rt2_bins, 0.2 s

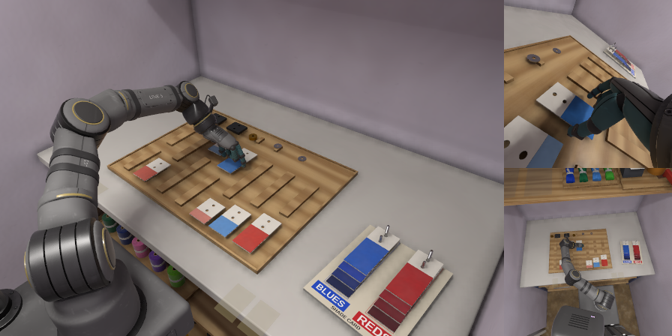R 559 155 34, 22 -2 -97, -3 -100 1, 44, tips 13 1 105, 13 78 106, 5 37 62. Base. Camera -24 -442 651, 58 53 -62, 65 -76 -4

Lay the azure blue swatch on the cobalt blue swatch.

0 128 128 124 128 128 128 117 128 128 128 128 128 128 128 128 128 128 128 128
